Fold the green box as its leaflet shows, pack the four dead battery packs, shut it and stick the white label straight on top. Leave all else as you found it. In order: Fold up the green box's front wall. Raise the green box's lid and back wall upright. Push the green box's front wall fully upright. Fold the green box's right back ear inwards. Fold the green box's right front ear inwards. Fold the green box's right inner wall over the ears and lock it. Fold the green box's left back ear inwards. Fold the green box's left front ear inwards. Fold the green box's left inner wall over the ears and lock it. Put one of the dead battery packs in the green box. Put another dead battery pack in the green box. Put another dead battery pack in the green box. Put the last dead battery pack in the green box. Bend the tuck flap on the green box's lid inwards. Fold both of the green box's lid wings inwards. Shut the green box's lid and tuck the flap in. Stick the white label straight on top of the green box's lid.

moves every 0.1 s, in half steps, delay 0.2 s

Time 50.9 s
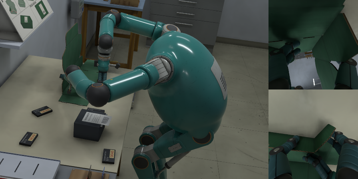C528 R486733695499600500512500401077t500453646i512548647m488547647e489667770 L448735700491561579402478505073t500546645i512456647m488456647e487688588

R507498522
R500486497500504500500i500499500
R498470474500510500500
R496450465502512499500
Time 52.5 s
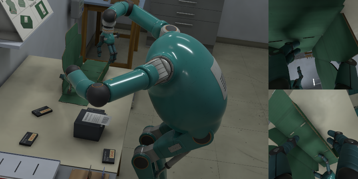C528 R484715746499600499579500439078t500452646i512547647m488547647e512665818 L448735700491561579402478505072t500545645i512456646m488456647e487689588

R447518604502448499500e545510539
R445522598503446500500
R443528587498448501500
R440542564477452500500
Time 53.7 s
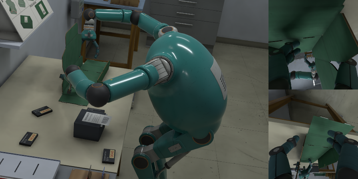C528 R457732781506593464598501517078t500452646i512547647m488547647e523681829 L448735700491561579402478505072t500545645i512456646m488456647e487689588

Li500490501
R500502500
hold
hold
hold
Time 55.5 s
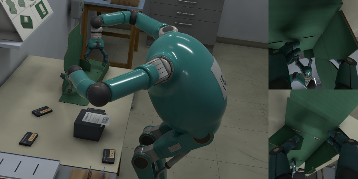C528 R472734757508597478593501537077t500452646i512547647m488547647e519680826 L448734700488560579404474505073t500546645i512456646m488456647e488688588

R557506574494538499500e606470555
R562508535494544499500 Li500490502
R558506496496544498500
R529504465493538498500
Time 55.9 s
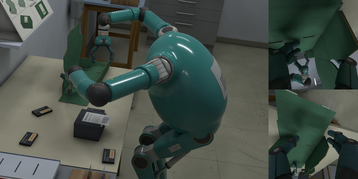C528 R481734772504597475598501520077t500452646i512547647m488547647e535676836 L448734700488560579404474505073t500546645i512456646m488456647e488688588

R495504451490530500500
R464504470490524500500 Li500490501
R443504498490522500500
R439504509490518500500
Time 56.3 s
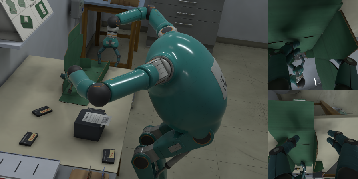C528 R488735767496595470600501491077t500452646i512547647m488547647e542675838 L448734700488560579404474505073t500546645i512456647m488456647e488688588

R444504503491514502500 Lt500498500
R451502485492504503500e471510489
R455504464492494503500e458512482
R464502444496484501500m500498500e444518473 Li500490500
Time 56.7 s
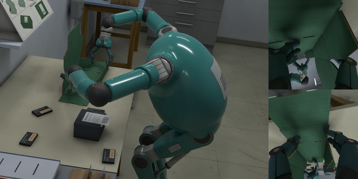C528 R476735766491593464597500477078t500452646i512547647m488548647e537678837 L448734700488560579404474505072t500545645i512456647m488456647e488688588

R475502431503478500500m500498500e428518459
R482498431512482499500e425508452 Lt500499500
R487494437519490498500e431492450 Li500490501
R493492445524494499500
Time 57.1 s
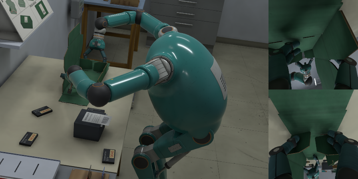C528 R469735756495592461599500488077t500452645i512547647m488547647e525681831 L448734700488560579404474505072t500545645i512456646m488456647e488688588

R499494456527498499500t500499500
R499496473519500498500m500501500
R499498488509500498500
Rt500499500
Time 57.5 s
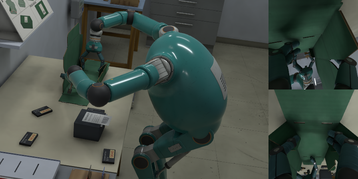C528 R467734744498597477600501493076t500453646i512547647m488546647e511679819 L448734700488560579404474505072t500545645i512456646m488456647e488688588

Rm500502500
Lt500499500
Rt500498500 Li500491502
R497498500m500502500 Lt500499500
R500476503503500500500 Lt500499500
R500454507m500503500 Lt500499500
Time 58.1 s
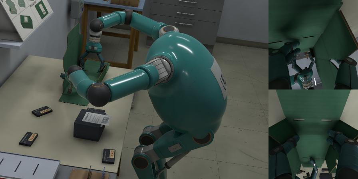C528 R467733743498598481600501493077t500452646i512547647m488546647e509678817 L448734700488560579404474505072t500545645i512456646m488456647e488688588

R499440511503500500500 Lt500499500
R499440518t500504499i500496498m500497498 Lt500500501
R506462551497506500500t500510492i500488488m500489489 Lt500500501
R515488585494514499500t500512489i500488487m500488489e565492558 Lt500499500
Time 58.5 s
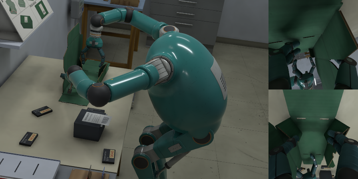C528 R467723745497598482600501493079t500451646i512547647m488548647e510672818 L448734700488560579404474505072t500545645i512456647m488456647e488688588

R518502595495526496500t500511487i500489486m500488486e571494556 Lt500499499
R512508584497538492500t500506492i500497493m500496493e565492546
R508512569499552488500t500501498i500498497m500496495 L499526498498500504500
R505514562500564487500i500499499
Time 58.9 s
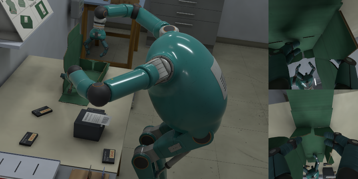C528 R470719759496598480598500482054t500463636i512533634m488535636e521671827 L448734700488560579404473505072t500545646i512456647m488456647e488688588

R504516560499568486500t500499500
R502518559499568486500t500503496
R503520556500568487500t500504499i500497499m500497499 Li500490501
R503524550497566487500t500509498i500493498m500493498
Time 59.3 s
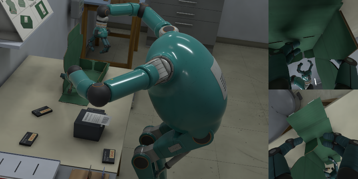C528 R472722774496598481580492441050t500465633i512531631m488531631e531670833 L448734700488560579404474505072t500545645i512456647m488456647e488688588

R501532540488564484500t500501500i500499500m500499500e530500512
R499542528478560484500t500499499i500502501m500502501
R497550520472558484500t500497499i500504501m500504501 Lt500499501
R499552516471558485500
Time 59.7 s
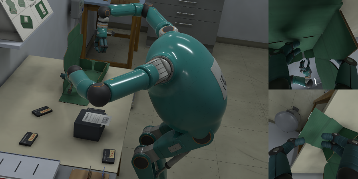C528 R473727784497598479540482410039t500471631i512527630m488527630e538670836 L448734700488560579404473505072t500545645i512456647m488456647e488688588

R500546510473550488500
R500536507478536491500 Lt500499500i500490501
R499522506489520496500
hold
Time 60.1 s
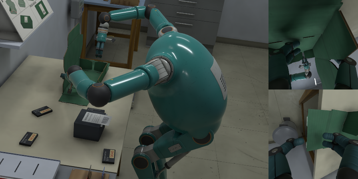C528 R473738787495592460497460408045t500468630i512531631m488531631e545674839 L448734700488560579404473505072t500545646i512456647m488456647e488688588

hold
R498524497494500499500
R495542491488500501500
R492532470
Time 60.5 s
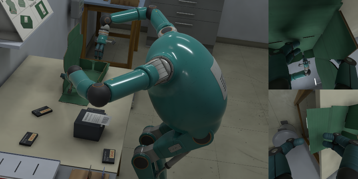C528 R473740788493590457488456411045t500468630i512531631m488531631e546674839 L448734700488560579404473505072t500545646i512456647m488456647e488688588

R491508449500500500500e472504494
R491484456513500497500 Li500490500
R495472474523500497500 Lt500499499
R494476476520500497500
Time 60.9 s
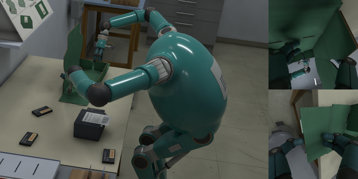C528 R472746781493588452488452413046t500468630i512531631m488531631e543677839 L448734700488560579404473505072t500545646i512456647m488456647e488688588

R493484468513500497500 Li500490501
R492476463503500500500 Lt500499500
R492462460491500502500t500498501i500502501m500502501
R494456456480500503500
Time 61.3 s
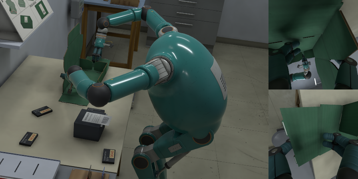C528 R471741775495594465487465407046t500468630i512531631m488531631e537675836 L448734700488560579404473505072t500545645i512456646m488456647e488688588

R493454455470500503500t500497503i500505505m500505505
R492448451470498503500t500495508i500505507m500505507
R491444449472498504500t500500506i500504505m500504505e498492497
R492440453480500503500t500497510i500508511m500508511 Li500490502
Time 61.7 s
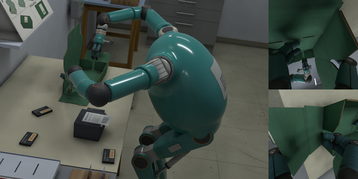C528 R470729766492587451487450414057t500460632i512534633m488534634e536674836 L448734700488560579404473505072t500545645i512456646m488456647e488688588

R493436458484500502500t500504504i500502503m500502503 Lt500499501
R493442455484498502500t500500506i500508508m500508508
R492452453486500501500i500506504m500506504
R491472456488500501500t500501502i500507504m500507504 L498526497
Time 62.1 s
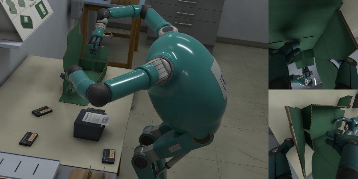C528 R469716755491579439489439422067t500457642i512541642m488541642e534672835 L448734700488560579404473505072t500545645i512456646m488456647e488688588

R492492460t500503500
R492506470497500500500t500502499
R494508482497500500500t500503500i500495499m500495499
R500496513496500501500t500501501i500488489m500488489
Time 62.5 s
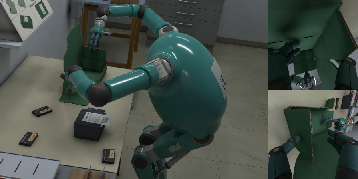C528 R468710747490575434490434426075t500456645i512548646m488548646e531673833 L448734700488560579404473505072t500545646i512456647m488456647e488688588

R504484545493500500500t500501501i500487488m500487488e540492519 Lt500499499
R509486574493500500500t500501501i500488486m500488486e558490526
R512496594i500489492m500489492e562492525
R513510609t500504500i500501502m500501502e566492523
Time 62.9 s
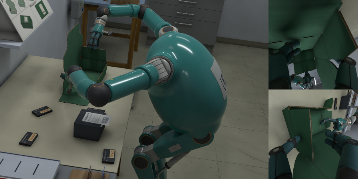C528 R468709749490573432490431428065t500455645i512537639m488537639e533672834 L448734700488560579404473505072t500545646i512456647m488456647e488688588

R514520616t500509497i500500502m500500502
R513528606497500500500t500511494i500500499m500500499
R510536588496500501500t500509494i500496496m500496496
R507552565496500501500t500489503i500498497m500498497
